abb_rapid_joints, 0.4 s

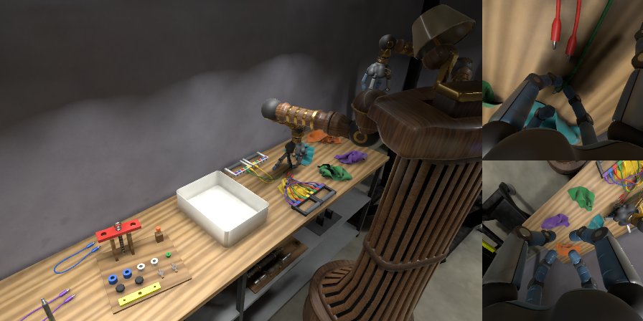R joints 47 107 -70 113 113 -101 36, 569 -155 525, 0 0 -100, 81 58 0, 44, tips 0 -32 178, 31 0 179, 0 31 178, -32 0 179. L joints 41 88 -122 97 83 -58 -16, 663 228 27, 0 0 -100, -25 97 0, 163, tips 0 148 155, 14 0 178, 0 -34 132, -15 0 178. Torso joints 397. Base. Camera -901 1089 1170, 80 -26 -54, -28 -96 5
T_ROB_R: MoveAbsJ [47.0,106.5,-69.7,113.3,113.2,-100.8,36.0], vmax, fine, tool0;
T_ROB_R: g_MoveTo 43.5;
T_ROB_R: Set_thumb [0.0,-31.7,178.5];
T_ROB_R: Set_index [31.5,-0.1,178.6];
T_ROB_R: Set_middle [0.2,31.4,178.5];
T_ROB_R: Set_ring [-31.7,-0.1,178.7];
T_ROB_L: MoveAbsJ [40.5,87.6,-122.2,96.7,82.6,-58.4,-16.3], vmax, fine, tool0;
T_ROB_L: g_MoveTo 162.7;
T_ROB_L: Set_thumb [0.0,148.1,154.8];
T_ROB_L: Set_index [14.2,0.5,177.6];
T_ROB_L: Set_middle [0.1,-34.2,132.3];
T_ROB_L: Set_ring [-14.9,0.1,178.0];
Set_torso [396.5];
Set_base [0.0,0.0,0.0];

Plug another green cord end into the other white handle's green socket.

T_ROB_R: g_MoveTo 43.6;
T_ROB_R: Set_thumb [0.0,-31.8,178.5];
T_ROB_R: Set_index [31.3,-0.1,178.8];
T_ROB_R: Set_middle [0.2,31.5,178.5];
T_ROB_R: Set_ring [-31.8,0.0,178.7];
T_ROB_L: MoveAbsJ [40.7,88.0,-121.8,97.0,83.0,-58.8,-16.4], vmax, fine, tool0;
T_ROB_L: g_MoveTo 162.9;
T_ROB_L: Set_thumb [0.0,148.2,154.7];
T_ROB_L: Set_index [5.6,0.3,172.9];
T_ROB_L: Set_middle [0.1,-33.7,132.7];
T_ROB_L: Set_ring [-6.4,0.6,173.7];
Set_base [-0.1,0.0,0.0];
